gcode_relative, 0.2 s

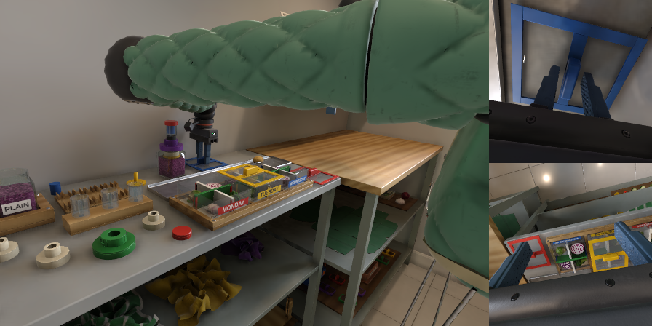R 411 -62 1109, 0 0 -100, 0 100 0, 110. L 913 -44 862, 0 1 -100, 100 1 0, 30. Base. Camera 112 603 1164, 65 -71 -29, -72 -69 6

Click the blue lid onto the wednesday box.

T2 G91 G1 X-0.2 Y-0.1 Z-2.7
